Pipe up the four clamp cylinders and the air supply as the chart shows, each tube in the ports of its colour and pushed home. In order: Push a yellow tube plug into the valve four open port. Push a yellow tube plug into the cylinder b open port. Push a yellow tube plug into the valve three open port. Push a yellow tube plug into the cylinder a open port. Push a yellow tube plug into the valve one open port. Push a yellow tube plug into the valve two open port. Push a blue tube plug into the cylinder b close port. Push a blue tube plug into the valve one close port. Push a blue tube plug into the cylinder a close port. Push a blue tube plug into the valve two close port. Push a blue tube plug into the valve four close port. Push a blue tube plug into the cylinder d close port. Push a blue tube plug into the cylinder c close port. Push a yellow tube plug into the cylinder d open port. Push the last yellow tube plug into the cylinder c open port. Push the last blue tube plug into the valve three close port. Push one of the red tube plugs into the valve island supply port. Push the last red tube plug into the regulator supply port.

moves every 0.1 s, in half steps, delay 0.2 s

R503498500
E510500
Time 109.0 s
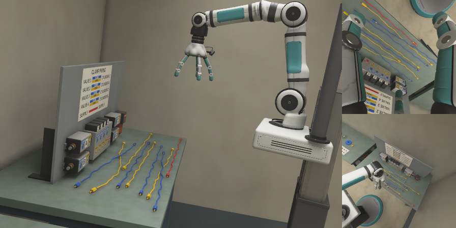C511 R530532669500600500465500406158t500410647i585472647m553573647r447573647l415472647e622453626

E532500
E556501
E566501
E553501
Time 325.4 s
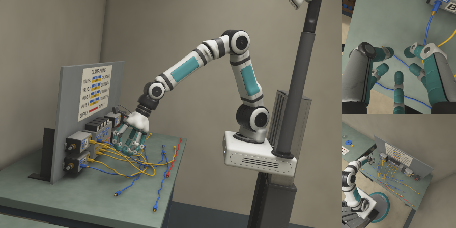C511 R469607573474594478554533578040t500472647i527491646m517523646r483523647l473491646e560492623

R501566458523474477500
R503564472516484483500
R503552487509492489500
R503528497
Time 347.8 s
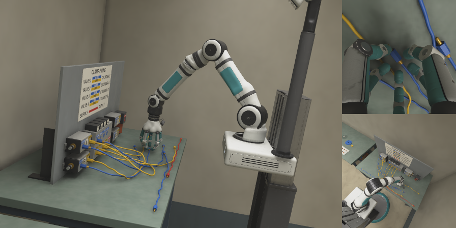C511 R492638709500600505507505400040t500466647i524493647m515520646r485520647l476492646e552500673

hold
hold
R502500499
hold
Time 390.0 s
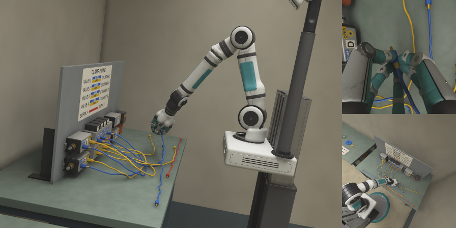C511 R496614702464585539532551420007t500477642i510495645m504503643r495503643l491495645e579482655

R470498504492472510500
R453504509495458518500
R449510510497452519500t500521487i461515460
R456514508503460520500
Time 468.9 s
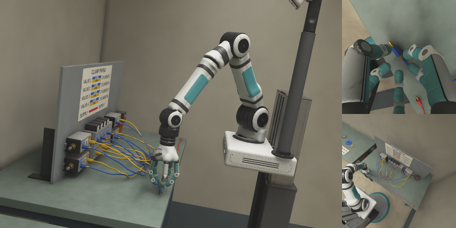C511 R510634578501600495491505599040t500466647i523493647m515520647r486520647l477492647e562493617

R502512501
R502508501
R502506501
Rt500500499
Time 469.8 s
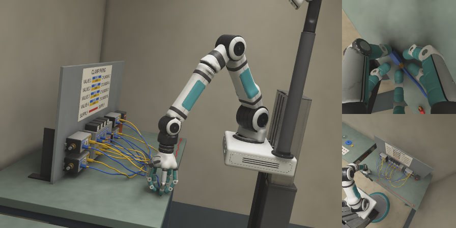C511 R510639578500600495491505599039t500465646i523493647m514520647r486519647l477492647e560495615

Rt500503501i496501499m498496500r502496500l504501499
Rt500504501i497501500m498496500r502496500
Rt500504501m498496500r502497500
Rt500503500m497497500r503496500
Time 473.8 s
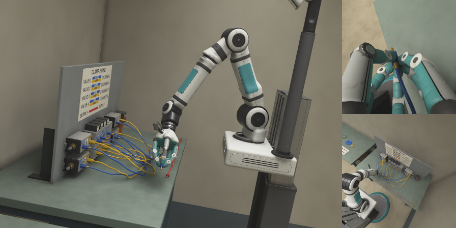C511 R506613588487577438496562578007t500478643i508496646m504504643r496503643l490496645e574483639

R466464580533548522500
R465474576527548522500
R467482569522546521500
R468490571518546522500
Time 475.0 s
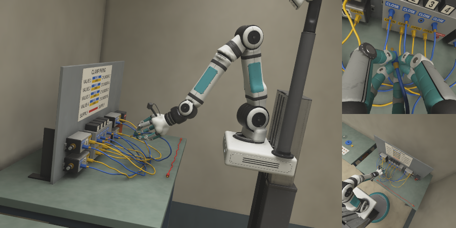C511 R473606643418552524553554565007t500478643i508496646m504504643r495503642l490496645e575482638

R423546569491524536500
R424548556493518529500
R438546538496510518500
R456538522500506506500
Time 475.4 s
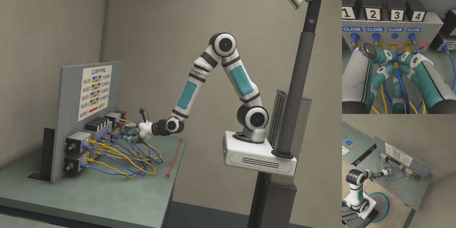C511 R459613656413535535549569554007t500478643i508496646m504504643r495503642l490496645e550496638

R478520512
hold
R502500501
hold
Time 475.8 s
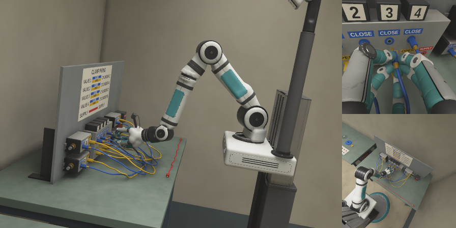C511 R453618659413532537548570552007t500478643i508496646m504504643r495503642l490496645e543502639

hold
hold
R488496501501498502500
R476494502
R476496504501498502500
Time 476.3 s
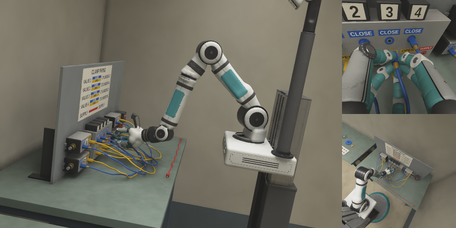C511 R451618659412532536547570553007t500478643i508496646m504504643r495503642l490496645e542503639

R486498504
R493498504
R495500504
R493500504
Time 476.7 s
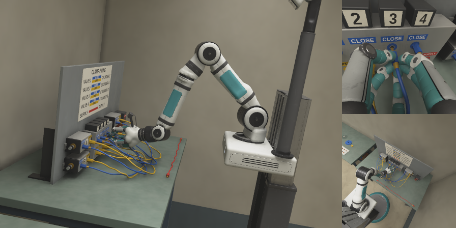C511 R447618659412531536547570554007t500478643i508496646m504504643r495503643l490496645e541504640

R493498504
R495496504
hold
hold
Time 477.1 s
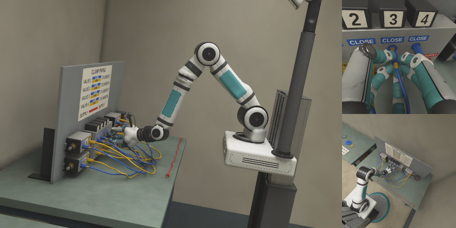C511 R447618659412531536547570554007t500478643i508496646m504504643r495503643l490496645e540504640

R492496502
R486496504
R485496504
R481496505
R481496505
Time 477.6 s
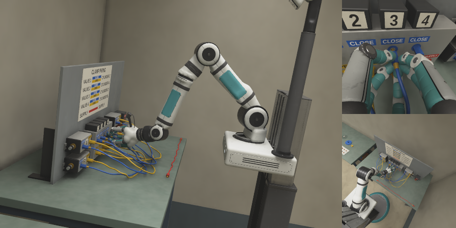C511 R445618659412531536547570554007t500478643i508496646m504504643r495503643l490496645e540505640

R478496504
R474496505
R472496505r522472465
R476496504
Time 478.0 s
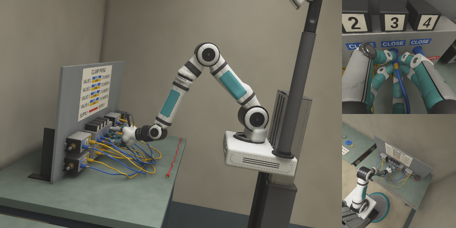C511 R444618660412531535546570554007t500478642i508497646m504505643r496503643l490496645e540505640

Rl539513461
R481498505
hold
Rt500522486i461513460m478471465r522472466l539513462
R485498504t500515492i472510474m485480478r515481479l528509475
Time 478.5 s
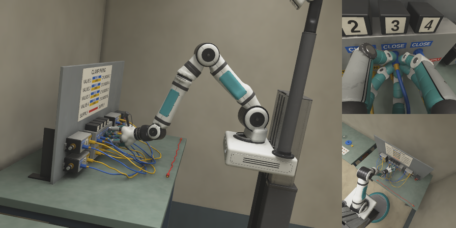C511 R443618660412531535546570554006t500479642i508497646m504505643r496504643l490497645e539506640

R488498503t500502500i497501493m500501496r500502496l503501493
R490498503t500492504i518495500m512517503r488519503l484495501
R495498504t500490505i520494502m513518504r486521505l481493502
Rt500490505r485521505l480492503
Rt500490504i509497502m507510502r489515503l483493502
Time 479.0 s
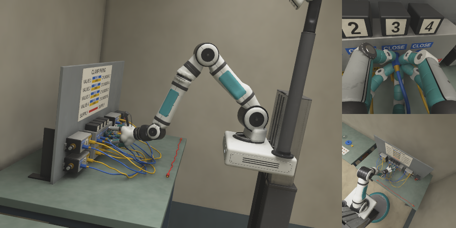C511 R443618660412531535546571554032t500476644i523493646m514519645r485520646l479493645e539505640

Rt500489504m505507501r493510501l485495501
Rt500488505m504507502
Rt500486505m504506501r498504500l489496501
Rt500485506r500502501l491497502
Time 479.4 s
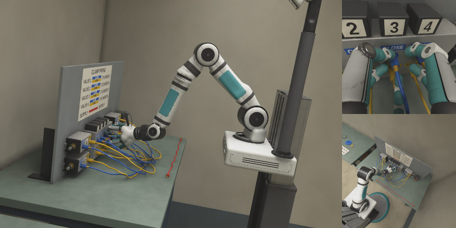C511 R443618660412531535546571554044t500475644i529491647m517524646r478529647l470490646e540505641

R498500499t500484506r501501501
R501496498t500484506r501499501l495498502
R507494494t500483505m503503501r502498500l497499501
R514492492t500483505l498499501
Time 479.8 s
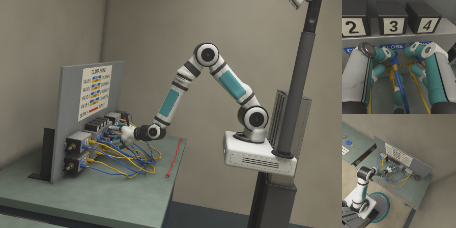C511 R443618660412531536547571553047t500473646i529491647m518526646r479529648l466489647e540505640

R524488489r502497499l499499500
R531482485m502502501r502497499l499499500
R536476480t500496501m502501501l500499500
R538462473t500509498m501500501r502498500
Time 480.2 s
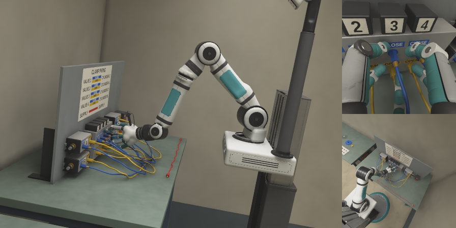C511 R447616658412531536547571553056t500458650i529491647m519527647r481526647l468490647e542503639

R535448468t500512497m499498500r501498500l500498500
R531440469t500510497m498497499l500498500
R531436475498498501500t500505498m498497499l501499500
R535430482497492497500l502501500
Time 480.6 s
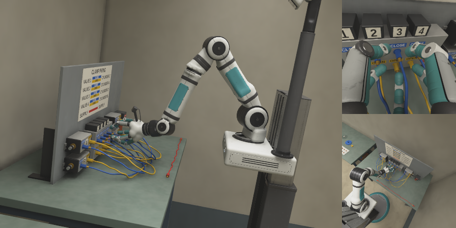C511 R454606652412531536547570554048t500468648i529491647m519526647r482524647l468489647e552495636

R539426489496486493500r500501500
R542432488496480486500
R549444482499474480500
R557454474501470475500
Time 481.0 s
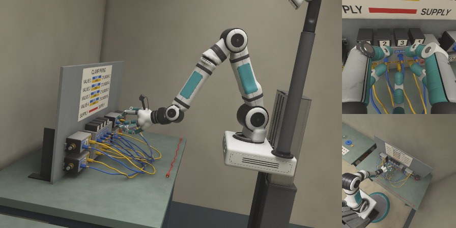C511 R461592648411536527545569556045t500469647i529491647m518525647r482524647l470490647e573483640

R564464468505464472500
R576480461508456462500
R588498457516450452500
R591518461522446444500
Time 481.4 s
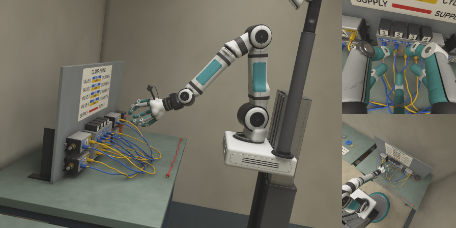C511 R475585640417555505542557571045t500469647i529491647m518525647r482525647l470490647e599478644

R586538464523446440500
R578556468525448433500
R575570471525450433500
R570582477518462443500
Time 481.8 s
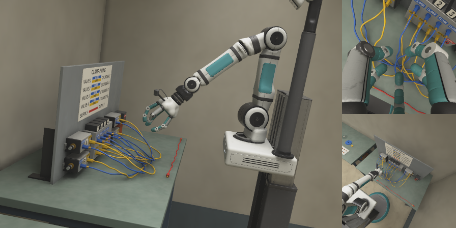C511 R497595631455589491525522594045t500469647i529491647m518525647r482525647l470490647e607478645

R565590480510476454500
R562596483506486461500
R555594487504492468500
R542580495503496474500
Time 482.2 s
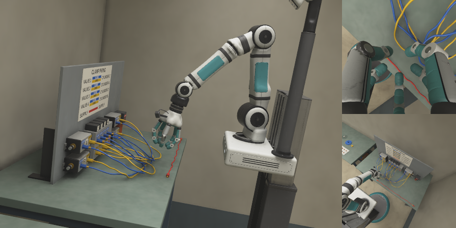C511 R512615627488599493514509599045t500469647i529491647m518525647r482525647l470490647e591479642

R531560500503498481500
R517532502501500489500
hold
hold
